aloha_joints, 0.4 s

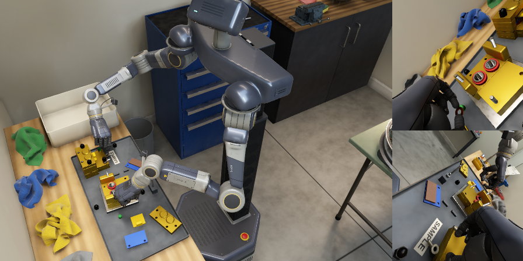R joints 65 59 -91 75 102 -70 -99, 474 -244 76, 20 8 -98, -11 99 5, 17, tips 15 24 124, 15 69 125, 6 43 74, -10 40 66, -21 39 60. L joints 46 31 -81 99 17 -68 23, 488 85 81, 0 0 -100, -95 32 0, 4, tips 18 -32 107, 19 -59 109, 6 -44 65, -10 -40 59, -21 -40 53. Torso joints 646. Base. Camera 638 915 1272, -34 -62 -71, -88 48 0
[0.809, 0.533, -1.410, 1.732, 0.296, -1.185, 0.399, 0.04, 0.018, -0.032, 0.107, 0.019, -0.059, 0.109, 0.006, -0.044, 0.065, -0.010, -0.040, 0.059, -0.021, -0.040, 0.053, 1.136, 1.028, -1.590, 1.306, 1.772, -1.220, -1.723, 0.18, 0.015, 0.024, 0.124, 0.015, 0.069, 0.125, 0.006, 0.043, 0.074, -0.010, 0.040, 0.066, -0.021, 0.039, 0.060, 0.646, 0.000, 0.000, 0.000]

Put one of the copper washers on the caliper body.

[0.592, 0.518, -1.363, 1.783, 0.120, -1.351, 0.684, 0.00, 0.018, -0.035, 0.104, 0.019, -0.054, 0.106, 0.006, -0.044, 0.064, -0.010, -0.041, 0.057, -0.022, -0.041, 0.052, 1.136, 1.027, -1.591, 1.305, 1.771, -1.219, -1.724, 0.18, 0.015, 0.025, 0.124, 0.015, 0.069, 0.125, 0.006, 0.043, 0.074, -0.011, 0.040, 0.066, -0.021, 0.039, 0.060, 0.646, 0.000, 0.000, 0.000]
